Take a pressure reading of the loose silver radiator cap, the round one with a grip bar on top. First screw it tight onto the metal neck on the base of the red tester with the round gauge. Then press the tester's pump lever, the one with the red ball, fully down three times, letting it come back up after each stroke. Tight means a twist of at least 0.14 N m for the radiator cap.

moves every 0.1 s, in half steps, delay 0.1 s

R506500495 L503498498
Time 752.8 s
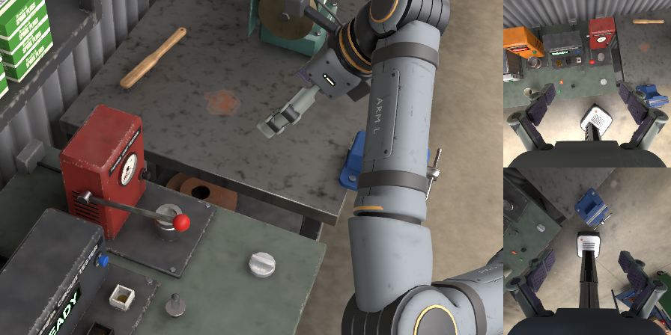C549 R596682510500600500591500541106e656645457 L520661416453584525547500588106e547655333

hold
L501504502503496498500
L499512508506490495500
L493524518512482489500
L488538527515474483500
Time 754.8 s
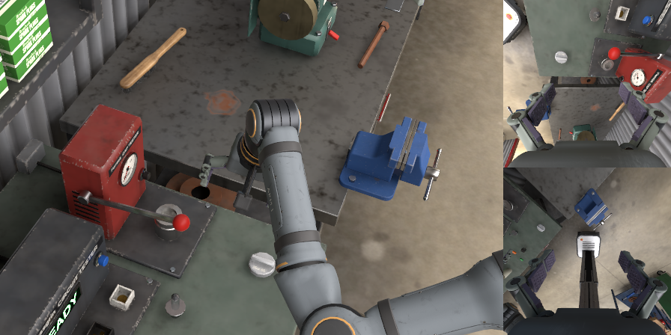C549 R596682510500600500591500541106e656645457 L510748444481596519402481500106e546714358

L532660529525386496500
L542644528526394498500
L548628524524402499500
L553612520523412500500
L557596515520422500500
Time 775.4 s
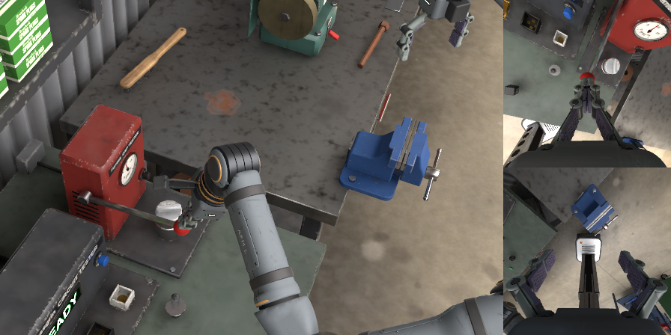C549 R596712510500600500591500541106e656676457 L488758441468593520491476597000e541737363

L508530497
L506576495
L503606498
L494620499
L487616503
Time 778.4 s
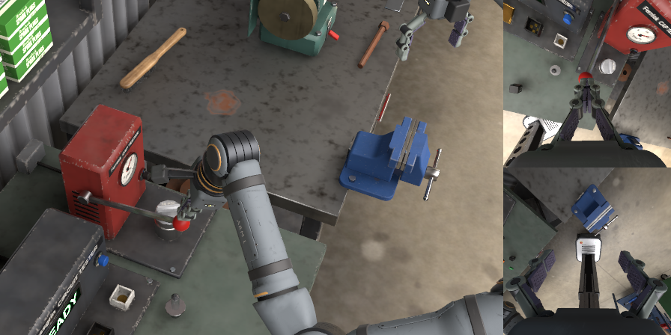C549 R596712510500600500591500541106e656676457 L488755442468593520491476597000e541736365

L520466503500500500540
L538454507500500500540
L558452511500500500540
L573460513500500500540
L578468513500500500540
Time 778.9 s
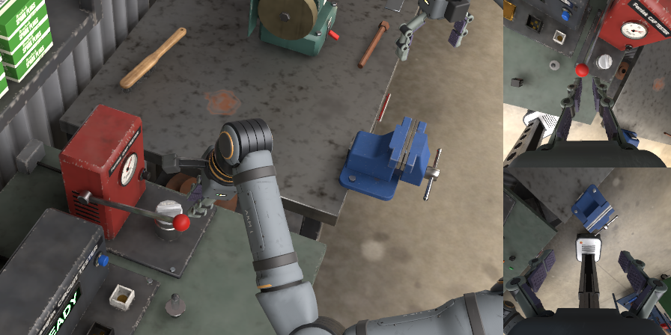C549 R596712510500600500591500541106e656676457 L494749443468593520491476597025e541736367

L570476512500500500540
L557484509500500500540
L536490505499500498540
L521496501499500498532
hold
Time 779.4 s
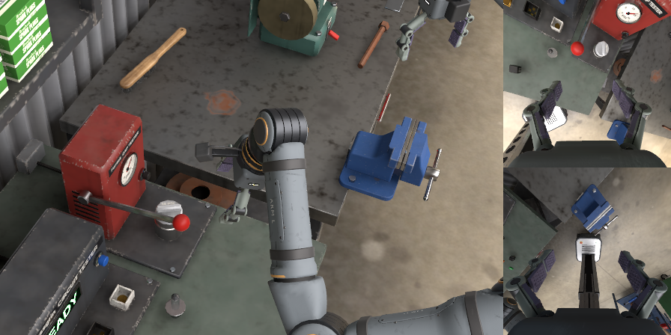C549 R596712510500600500591500541106e656676457 L505745446468593520491477597101e542739370

hold
L503498498
hold
hold
hold
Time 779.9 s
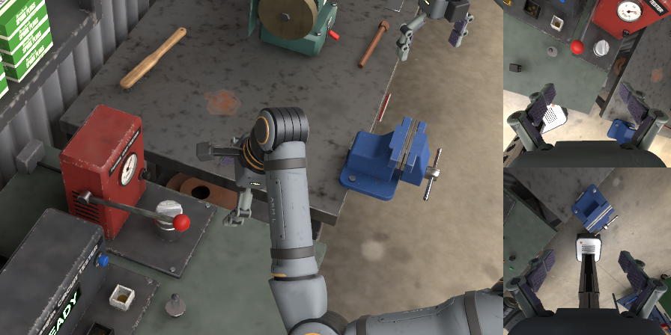C549 R596712510500600500591500541106e656676457 L505745446468593519491477597106e542739371

hold
hold
hold
hold
hold
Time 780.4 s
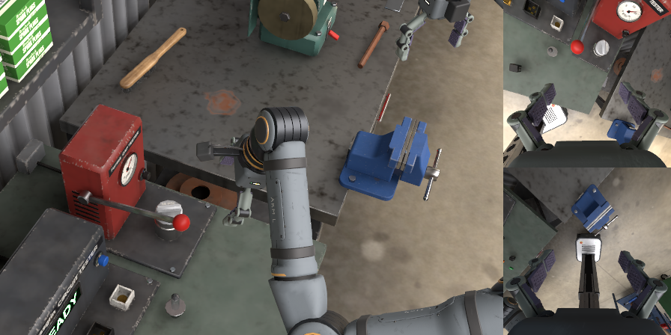C549 R596712510500600500591500541106e656676457 L505745446468593519491477597106e542739371

done
